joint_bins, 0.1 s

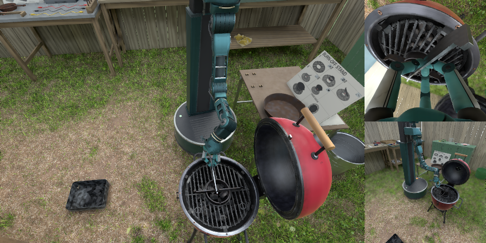R joints 11 15 82 -41 -76 -80, 539 -161 528, 40 -7 -91, 18 98 0, 0, tips 0 -13 152, 5 3 151, -5 3 150. Torso joints 427. Base. Camera 968 -419 1465, -62 14 -77, 25 97 -2

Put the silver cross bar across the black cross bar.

128 128 129 128 128 128 35 128 128 128 128 128 128 128 128 128 128 147 128 128
